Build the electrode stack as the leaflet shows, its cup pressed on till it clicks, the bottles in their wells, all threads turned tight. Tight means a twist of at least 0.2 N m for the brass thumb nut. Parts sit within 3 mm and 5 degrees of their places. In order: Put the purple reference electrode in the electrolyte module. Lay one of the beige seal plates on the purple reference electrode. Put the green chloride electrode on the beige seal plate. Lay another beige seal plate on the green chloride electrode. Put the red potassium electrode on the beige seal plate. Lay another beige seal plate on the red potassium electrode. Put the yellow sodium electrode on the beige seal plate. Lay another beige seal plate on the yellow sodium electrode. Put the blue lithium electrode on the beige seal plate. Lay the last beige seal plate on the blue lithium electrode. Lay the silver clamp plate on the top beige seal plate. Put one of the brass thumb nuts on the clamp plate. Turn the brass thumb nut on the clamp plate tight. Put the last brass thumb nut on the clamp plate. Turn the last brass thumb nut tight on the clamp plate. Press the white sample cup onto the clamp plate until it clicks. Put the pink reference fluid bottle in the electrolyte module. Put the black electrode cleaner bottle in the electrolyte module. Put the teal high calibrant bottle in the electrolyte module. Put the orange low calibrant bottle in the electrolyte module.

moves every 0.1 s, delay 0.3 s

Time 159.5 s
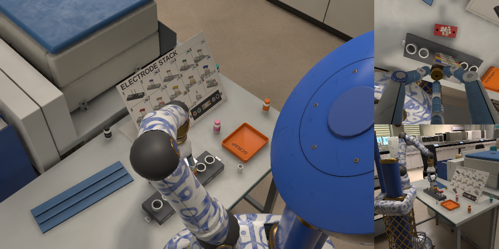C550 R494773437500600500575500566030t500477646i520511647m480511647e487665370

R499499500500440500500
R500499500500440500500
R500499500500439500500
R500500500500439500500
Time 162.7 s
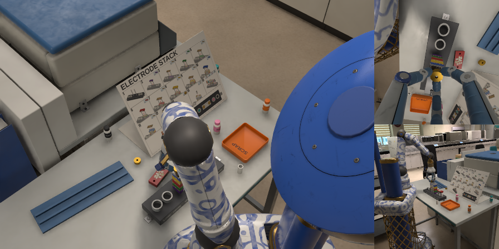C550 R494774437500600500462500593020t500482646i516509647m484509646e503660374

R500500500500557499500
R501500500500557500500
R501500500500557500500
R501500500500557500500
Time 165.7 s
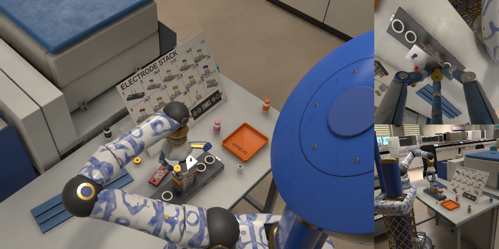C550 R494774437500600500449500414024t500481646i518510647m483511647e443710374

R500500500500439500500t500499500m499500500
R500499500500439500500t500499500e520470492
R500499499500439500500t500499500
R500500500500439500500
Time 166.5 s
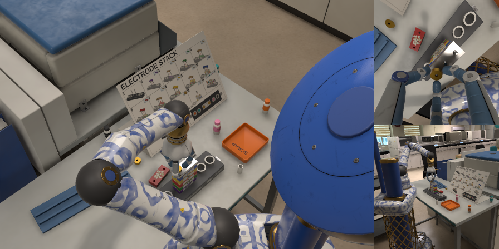C550 R494773437500600500587500451029t500478646i520511647m480511646e458686368

R500499500500439501500e537474502
R500499500500439500500
R500500500500439500500
R500500500500439500500
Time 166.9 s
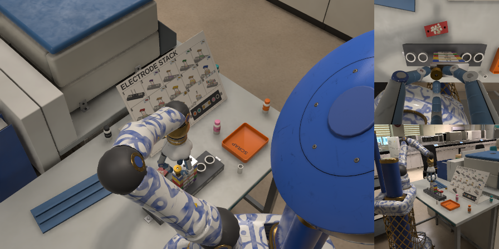C550 R494773437500600500593500537029t500477646i520511647m480511646e472674368

R500500501500439500500
R500499500500439500500
R500499500499439500500
R500500500499439500500
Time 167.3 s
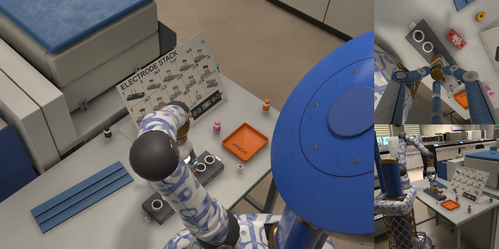C550 R494773437500600500530500596029t500477646i520511647m480511646e489664370

R499500501500440500500
R499500500500440500500
R500500499500439500500
R500500500500439500500
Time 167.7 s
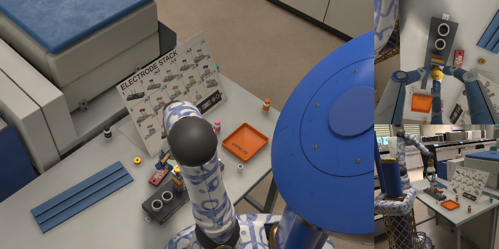C550 R494773437500600500444500583029t500477646i520511647m480511646e506659375

R500499500500439500500
R500499500499439500500
R500500500499441500500
R500503500500451500500
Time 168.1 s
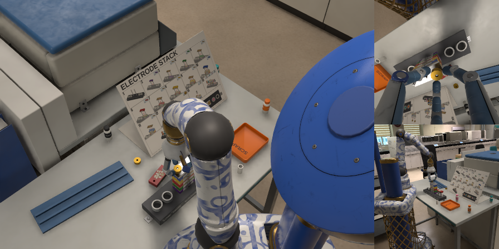C550 R494773437500600500400500510029t500477646i520511647m480511646e513658377

R500505500500465501500t500502500i497499499m501499500
R500504500500481500500t500504500i495497499m503498500
R500501500500493500500t500504501i495497500
Rt500504500i496498500m504498500
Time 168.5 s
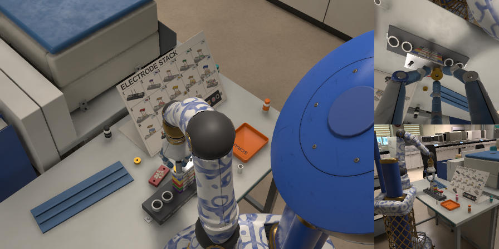C550 R494773437500600500425500434029t500477646i520511647m480511646e513658377

Rt500499500i501501500m504498500
Rt500503498i496498497m504498498
Rt500507497i491495496m507496496
Ri491495496
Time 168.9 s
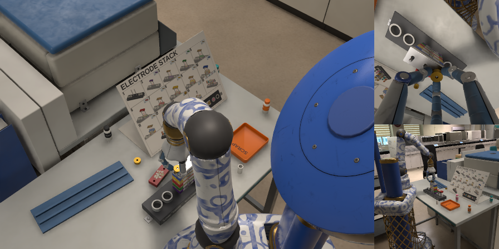C550 R494774437500600500438500422023t500481647i517509647m482510647e512658378

R500500500
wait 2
R500500500500514500500
R500500500500530500500
R500500499500544500500e495500498
R500500499500552500500t500507497i491495496m508495496
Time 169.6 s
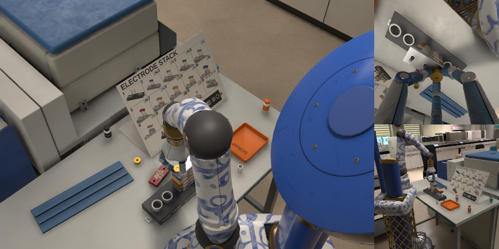C550 R494774437500600500436500423021t500482646i516509646m483509646e512658378

R500500499500557499500i490494496m509495496
R500500499500558500500t500509496i489494495m510494495
R499500499500558500500e488502495
R500500499500558500500i490494495
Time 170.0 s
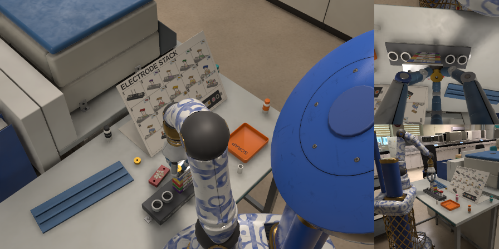C550 R494774437500600500402500478021t500482646i516509646m483509646e511658377

R499500499500558499500t500508497e472505491
R500500500500558500500
R499500500500557500500
R500500500500557500500e459514490
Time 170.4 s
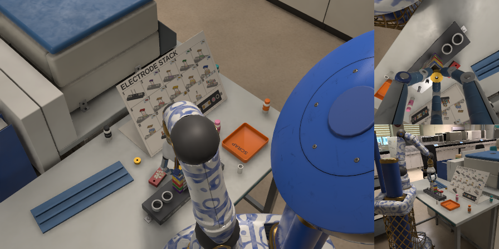C550 R494774436500600500419500558020t500482646i515509646m483509646e506659375

R499500500500558499500
R499500500500558499500
R500500500500557500500
R500500500501557500500
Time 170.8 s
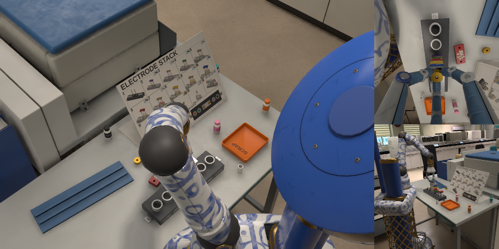C550 R494774437500600500489500599020t500483646i515509646m483510646e491663371

R500500500501558500500
R500499500500558500500
R500499500500558500500e465530501
R500500501500557500500
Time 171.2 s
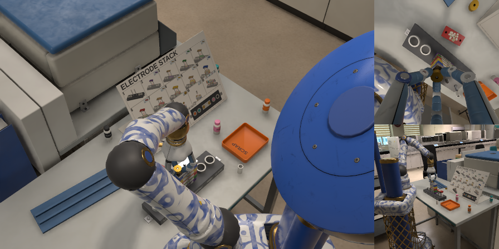C550 R494774437500600500566500575020t500483646i516509646m483510646e474672368

R500500501500557500500
R500500501500556500500
R500499500500549500500e479527503
R500499500500538500500
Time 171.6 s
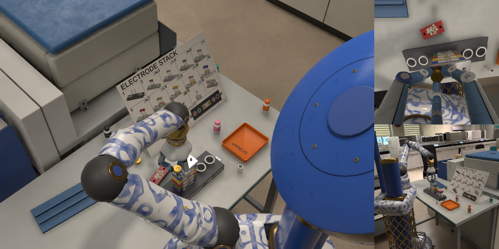C550 R494774437500600500600500501020t500483646i516509646m484510646e460684368

R500500500500522500500
hold
R500499500t500506497i490495495m508493496
Rt500505498i492496496m506494497
